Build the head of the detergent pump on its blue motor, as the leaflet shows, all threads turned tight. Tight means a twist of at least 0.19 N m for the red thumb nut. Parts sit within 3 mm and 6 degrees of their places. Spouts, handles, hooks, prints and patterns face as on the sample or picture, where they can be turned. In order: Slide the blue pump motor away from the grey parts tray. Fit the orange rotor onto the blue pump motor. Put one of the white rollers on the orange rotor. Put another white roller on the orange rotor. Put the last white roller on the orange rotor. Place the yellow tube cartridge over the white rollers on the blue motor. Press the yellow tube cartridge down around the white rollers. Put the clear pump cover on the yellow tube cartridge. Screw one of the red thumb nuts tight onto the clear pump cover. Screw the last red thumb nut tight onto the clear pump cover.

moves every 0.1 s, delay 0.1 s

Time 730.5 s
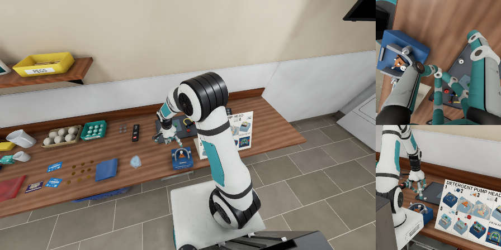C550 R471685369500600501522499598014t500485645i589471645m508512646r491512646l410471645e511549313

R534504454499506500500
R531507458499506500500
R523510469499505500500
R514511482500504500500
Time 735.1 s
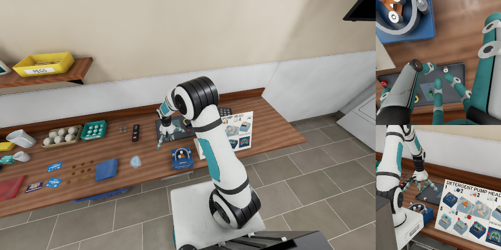C550 R466690382500600499431501572027t500479647i612464630m513517647r487517647l388463630e507556321

R488519523501463500500
R490527519500466501500
R492533514500469501500
R496531508501478500500
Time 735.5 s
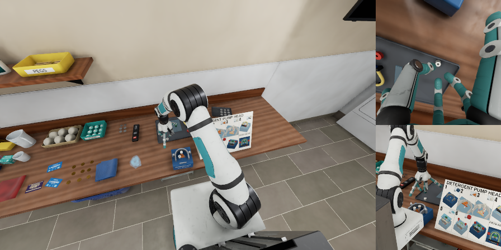C550 R460699393500600499403500526027t500479647i613463629m513517647r487517647l388463629e502568330

R499523503501489500500
R501512500501496500500
hold
hold
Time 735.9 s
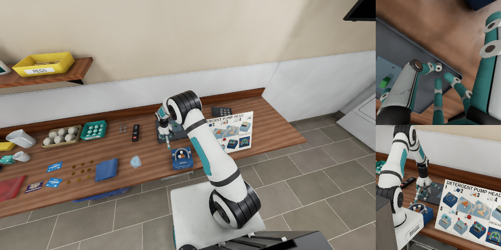C550 R459710395501600500400501504027t500479647i613463629m513517647r487517647l388463629e499576334

R501498499500500501500
R501499499
hold
hold
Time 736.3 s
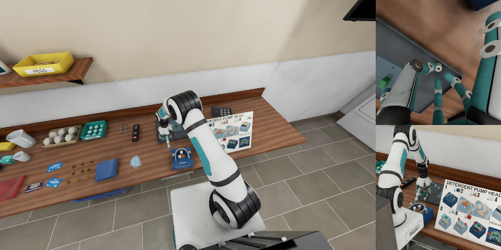C550 R459710395500600500400500504027t500479647i613463629m513517647r487517647l388463629e499575334

R501505500
R500513500t500501500m499499500r501499500
R500514500t500505500m497496500r503496500
R501510500t500505500m497496500r503496500
